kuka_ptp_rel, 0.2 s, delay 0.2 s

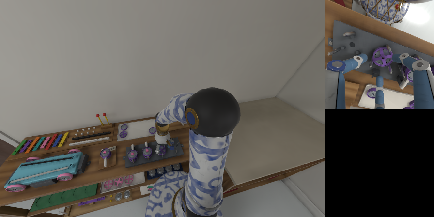R joints 0 10 10 133 -2 37 -68, 370 55 853, 0 1 -100, 17 99 1, 61, tips 0 -39 147, 33 19 147, -34 19 146. Torso joints 454. Base. Camera 22 132 1486, 73 -17 -66, -22 -98 0

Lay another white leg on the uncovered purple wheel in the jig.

PTP_REL {A1 0.18, A2 2.02, A3 -3.35, A4 -5.03, A5 0.22, A6 2.82, A7 12.06}
GRIP(61.4)
